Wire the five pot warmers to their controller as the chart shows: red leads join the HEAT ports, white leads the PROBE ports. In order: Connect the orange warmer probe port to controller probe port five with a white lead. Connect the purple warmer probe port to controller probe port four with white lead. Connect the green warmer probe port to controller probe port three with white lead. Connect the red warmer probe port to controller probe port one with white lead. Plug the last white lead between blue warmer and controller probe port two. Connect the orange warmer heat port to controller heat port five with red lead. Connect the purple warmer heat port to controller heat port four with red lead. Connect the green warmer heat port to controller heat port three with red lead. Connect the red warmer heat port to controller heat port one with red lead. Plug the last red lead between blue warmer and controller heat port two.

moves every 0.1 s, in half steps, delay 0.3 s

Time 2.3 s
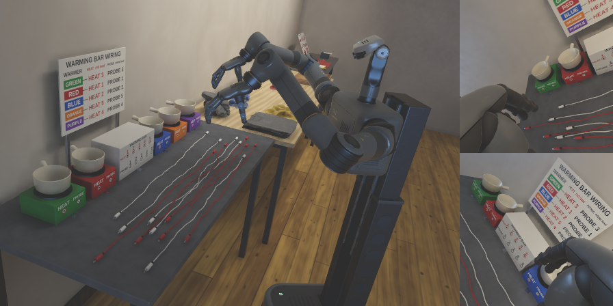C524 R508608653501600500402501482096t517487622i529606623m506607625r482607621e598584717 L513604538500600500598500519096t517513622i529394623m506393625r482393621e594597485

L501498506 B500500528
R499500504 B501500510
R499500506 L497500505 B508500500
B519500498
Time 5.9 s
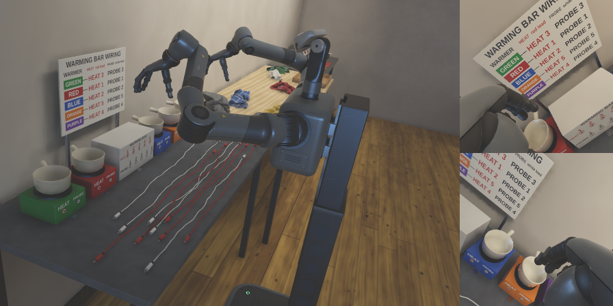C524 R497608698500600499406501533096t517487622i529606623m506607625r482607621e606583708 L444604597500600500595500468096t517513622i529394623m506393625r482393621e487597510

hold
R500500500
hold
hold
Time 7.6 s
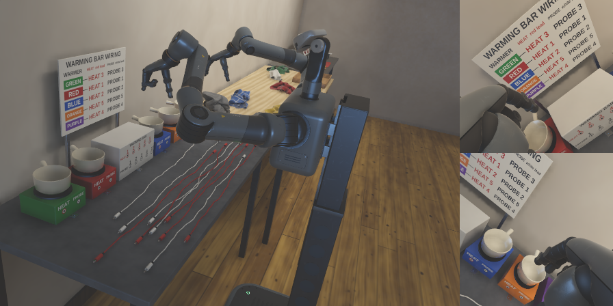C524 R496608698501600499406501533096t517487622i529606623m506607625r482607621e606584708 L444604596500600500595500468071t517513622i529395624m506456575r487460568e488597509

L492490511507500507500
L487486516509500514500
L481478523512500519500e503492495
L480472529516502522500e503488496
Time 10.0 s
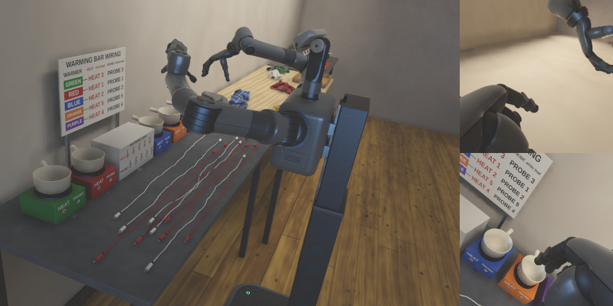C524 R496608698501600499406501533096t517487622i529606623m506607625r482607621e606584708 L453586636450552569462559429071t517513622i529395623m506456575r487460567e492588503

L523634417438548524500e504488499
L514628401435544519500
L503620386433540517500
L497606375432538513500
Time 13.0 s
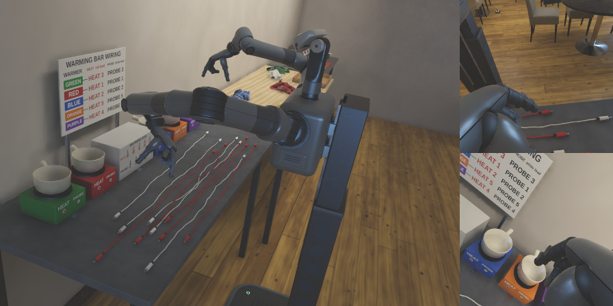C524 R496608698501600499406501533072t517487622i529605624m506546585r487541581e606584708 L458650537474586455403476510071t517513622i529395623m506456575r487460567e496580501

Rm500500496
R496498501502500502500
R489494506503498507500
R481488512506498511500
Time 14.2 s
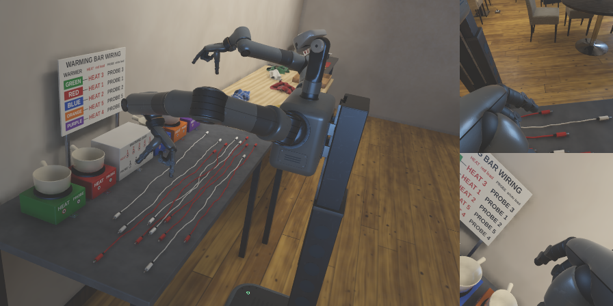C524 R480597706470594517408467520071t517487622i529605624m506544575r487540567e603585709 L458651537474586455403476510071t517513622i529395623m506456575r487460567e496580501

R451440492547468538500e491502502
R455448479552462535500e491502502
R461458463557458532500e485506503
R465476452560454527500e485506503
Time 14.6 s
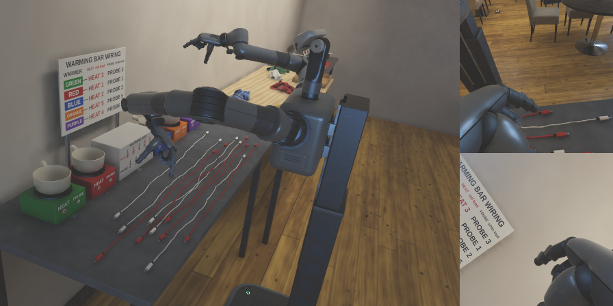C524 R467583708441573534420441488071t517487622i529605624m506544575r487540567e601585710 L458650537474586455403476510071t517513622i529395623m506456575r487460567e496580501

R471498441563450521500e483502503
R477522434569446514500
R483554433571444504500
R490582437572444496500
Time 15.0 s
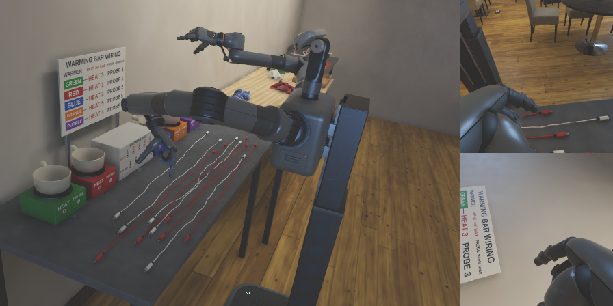C524 R459576698416542535446444437071t517487622i529605623m506544575r487540567e598586710 L458651537474586455403476510071t517513622i529395623m506456575r487460567e496580501

R501608447572442488500e467508503
R512634464572442478500e463510503
R525656487572444468500e464498499
R539662508572446460500e462494496
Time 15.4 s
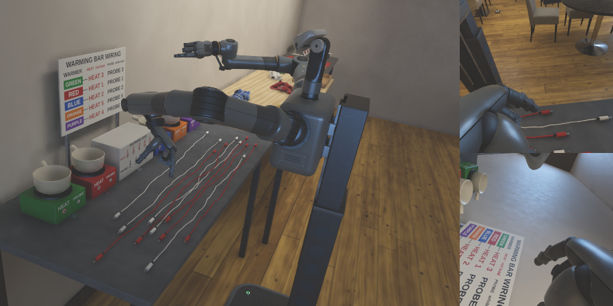C524 R456592683405529515482490402071t517487622i529605623m506544575r487540567e592587711 L458650537474586455403476510071t517513622i529395623m506456575r487460567e496580501

R554660534569450453500e462496496
R570652557566456446500e462492494
R582634580563462439500e463488492
R589610596560468437500e463490492
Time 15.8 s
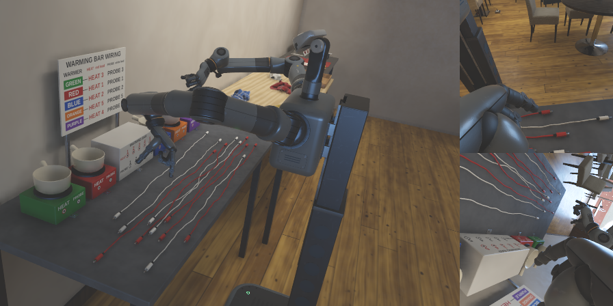C524 R467632686417555497532545417071t517487622i529605623m506544575r487540567e584587710 L458650537474586455403476510071t517513622i529395623m506456575r487460567e496580501

R592584607556474438500e467486491
R594556609549482439500e471484490
R592530609547488440500
R585508601544492444500
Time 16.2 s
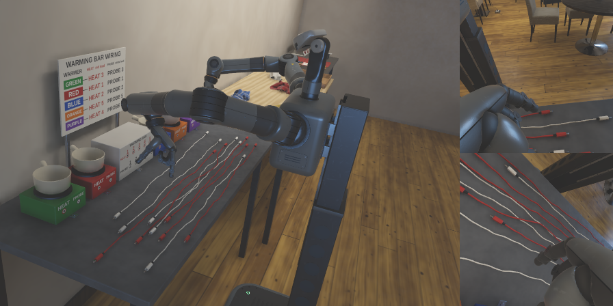C524 R488655708448585512571550451071t517487622i529605623m506544575r487540567e578584709 L458651537474586455403476510071t517513622i529395623m506456575r487460567e496580501

R576492589539496449500
R566482577534500456500
R555476562528502463500e481488492
R543474548522504470500e483488492
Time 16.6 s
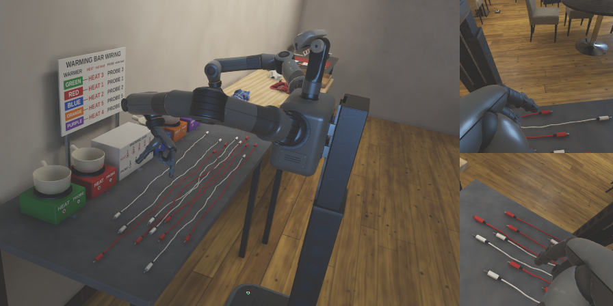C524 R506657728479592534589533467071t517487622i529605623m506544575r487540567e573582707 L458650537474586455403476510071t517513622i529395623m506456575r487460567e496580501

R532478535517504477500e487492493
R520486522511502486500
R510492510506500493500
hold
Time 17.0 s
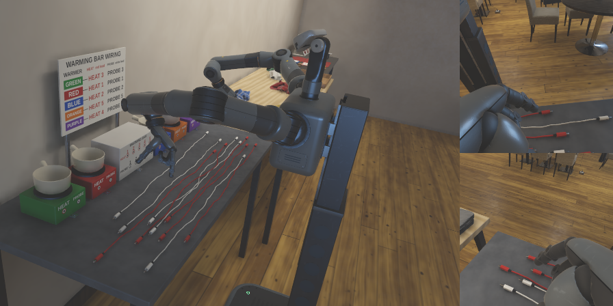C524 R516652739500587549594517470071t517487622i529605623m506544575r487540567e571580706 L458651537474586455403476510071t517513622i529395623m506456575r487460567e496580501

hold
hold
B503500500
B514500500
B528500500
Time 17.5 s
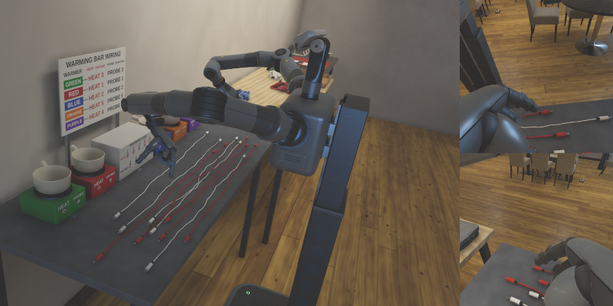C524 R518650741503586551594515470071t517487622i529605623m506544575r487540567e570580706 L458650537474586455403476510071t517513622i529395623m506456575r487460567e496580501

B541500500
B548500501
B549500501
B542500501
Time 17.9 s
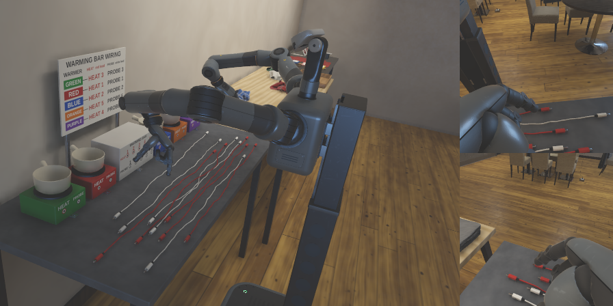C524 R508650744502586551594515471071t517487622i529605623m506544575r487540567e560580710 L449650540473585455404475510071t517513622i529395623m506456575r487460567e486580504

B530500500
B515500500
hold
hold
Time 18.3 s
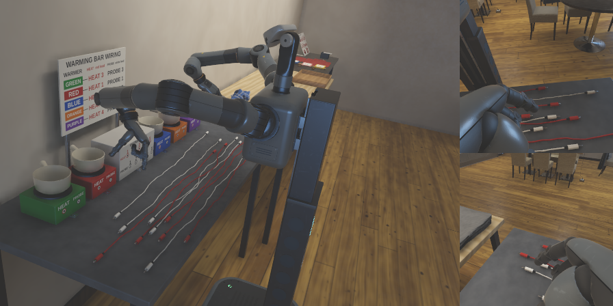C524 R489651750503586551595514471071t517487622i529605624m506544575r487540566e542580715 L430651546475586455403476510071t517513622i529395623m506456575r487460567e468580510

hold
hold
hold
hold
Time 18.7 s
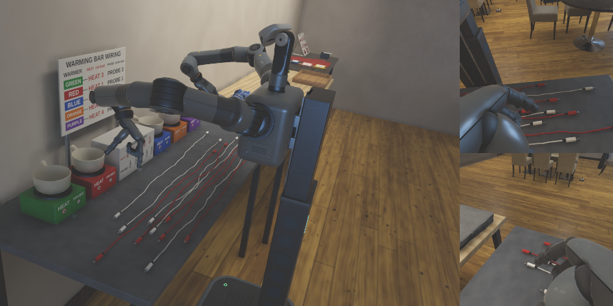C524 R489650750502586551594515471071t517487622i529605623m506544575r487540567e542580716 L430650546474586455403476510071t517513622i529395623m506456575r487460567e468580511

hold
hold
hold
R498508500t500501500i500497501 L498508500t500499500i500503501
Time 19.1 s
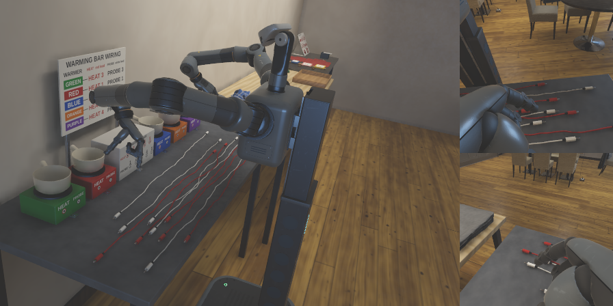C524 R488651751503586551594515471071t517487622i529605623m506544575r487540567e542580716 L429651546474586455403476510071t517513622i529395623m506456575r487460567e468580511

R498518502t500506502i499488502 L498518502498500498500t500494502i499512502
R500526500t500512502i499484499 L500526502t500488502i499516499
R502532500t500514502i499487497 L500530502498500498500t500486502i499513497
R502536500t500510499i499490490 L500536500499500496500t500490499i499510490
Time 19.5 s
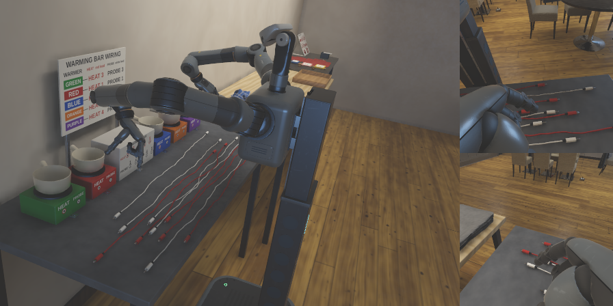C524 R489652751502586551594515471070t517487622i529603624m506544575r487540567e541581716 L430652546474586455403476510070t517513622i529397624m506456575r487460567e467581511

R500542500500502500500t500508494i499489486 L498544502t500492494i499511486
R498550500500504502500t500509488i499489488 L498550502499502496500t500491488i499511488
R500554500500504502500t500511485i499490494 L498554502497502495500t500489485i499510494
R500558500500506502500t500510489i499490499 L497558504499500496500t500490489i499510499
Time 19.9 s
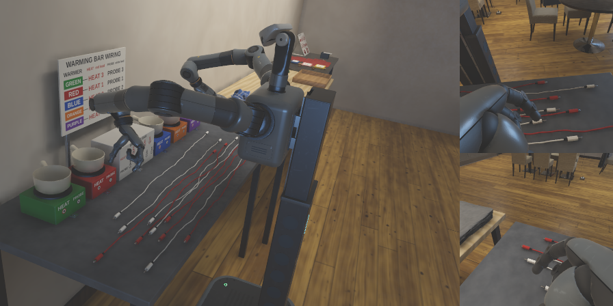C524 R489660751503586551594515470042t517504623i527581615m506544575r487540567e539584716 L429660547477586454403479510042t517496623i527419615m506456575r487460567e464584513

R502560502500506502500t500511495i499490500 L497560504499500496500t500489495i499510500
R502558500502506502500t500510499i500495500 L499558504499500496500t500490499i500505500
R500552500502506502500t500510500 L499554504499502496500t500490500
R500548500500504502500t501503498i500495497m500500499r500500499 L500548502499502496500t500497498i499505497m500500499r500500498
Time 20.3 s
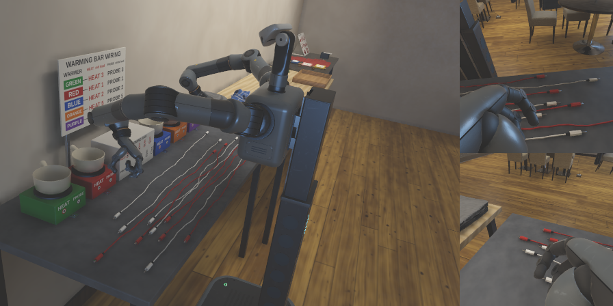C524 R489672751504586551593516466024t517516609i526569609m506544575r487540567e536590716 L429671547480586453402482511024t517484609i526431609m506456575r487460567e461590518

R500544500500504502500t500497499i500498500m500500501r500500501 L498544502499500496500t500503499i500502500m500501500r500500499
R500538500500504502500t500501500m500500501 L498538502498500498500t500499500
R500534500r500500501 L500534502498502498500r500500501
R500530500500502502500t500504500 L500530500t500496500
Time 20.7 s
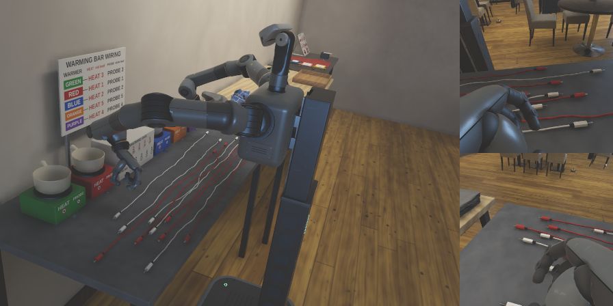C524 R489683751505586551591517463012t518526607i525563608m506544574r487540566e532596716 L429683548482586452402486511012t517474607i525437608m506456575r487460566e458597522

R502524500t500504498i499495498m500500499r500500499 L500526500500500498500t501496498i500505498m500500499r500499500e495512513
R502518500t500502500i500501500 L500518502t500498500i500499500m500499500
R500514500i500501500 L500512502i500499500
L500508500
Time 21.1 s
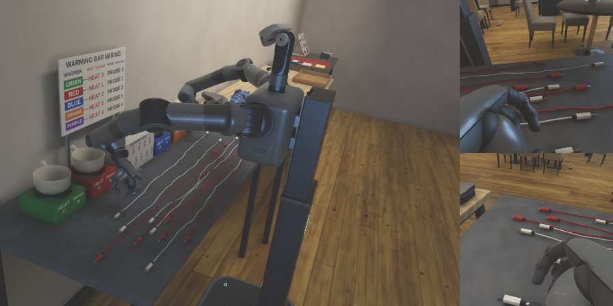C524 R489691751506586551590518460009t518528607i525563609m506544575r487540567e531600715 L428691548484586451401489512009t518472607i525437609m506457575r487460567e457601525

Lr500501501
hold
hold
R506510509500500498500 L500508488
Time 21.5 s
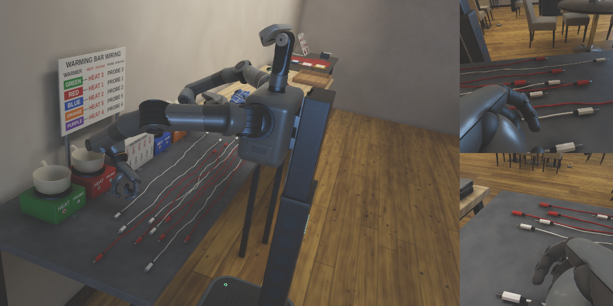C524 R489693751505586551590518461008t518529608i525564609m506544575r487540566e530601715 L428693548484586451401489512009t518471608i525436609m506456575r487459566e457602526

R512520521500498498500 L499520475500498500500
R515532526499494496500 L497532467
R513538527499494494500 L495540466500498500500
R510542520 L495542473500498500500
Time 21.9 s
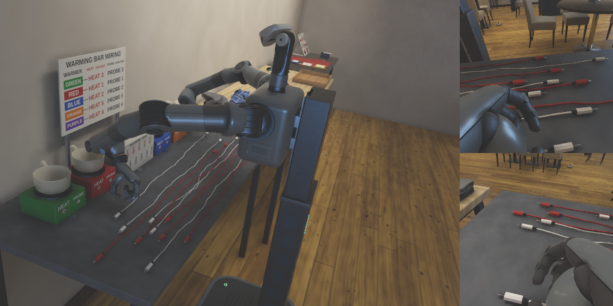C524 R491695753506586551591517461008t518529608i525564609m506544575r487540566e530603715 L428695545485586451401489511009t518471608i525436609m506456575r487460567e457603525

R507538514500498500500 L497540483
R505530507 L500532490
R502520502 L501522496
R500512500 L500516498500500502500
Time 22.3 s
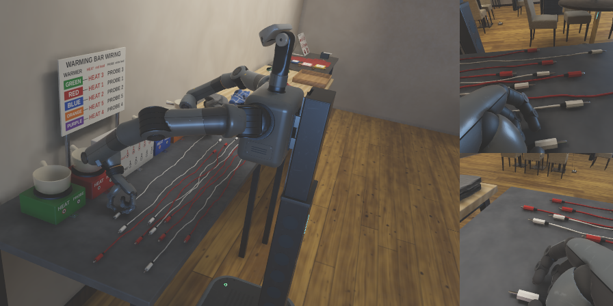C524 R493704758507586551592514464008t518529608i525564609m506544575r487540566e528609714 L427704539486586450401489510009t518471608i525436609m506456575r487460567e457608525

Rr500500501 L498516498r500499500
Rr500501502
Lr500498501
hold
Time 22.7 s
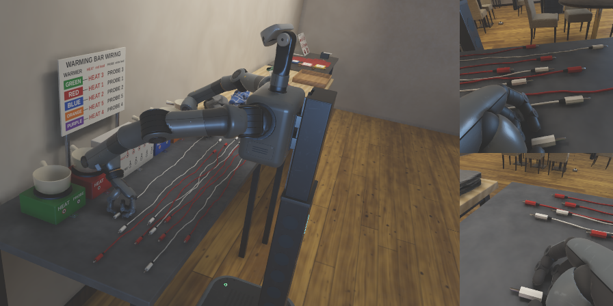C524 R493706758506586550592514464008t518529608i525564609m506544575r487539566e527611713 L428705539486587452401490510008t518471608i525436609m506456575r487461566e457609525

L498512498t499501500
Rt500501500i500499500 L498510498t500499500i500501500
Rt500504500i500495500r500501501 L498508500t500496500i500505500r500500501
Lt500496500
Rt500504500i500495500 Li500505500
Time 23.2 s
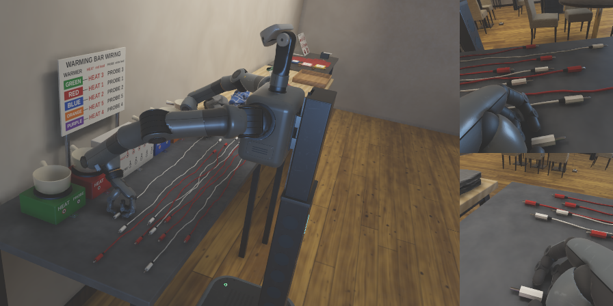C524 R493706758506587550592514464008t518529608i525564609m506544575r487540566e527611713 L428705539486587452401490509008t517471608i525436609m506456575r487460566e457609524

Ri500495500 Lt500498500i500505500
Rt500502500i500495500 Lt500498500i500505500
Rt500499499i500499499 Lt500501500i500501500
Rt500503498i500496498m500500499r500501500 Lt500497499i500504498m500500499r500499499
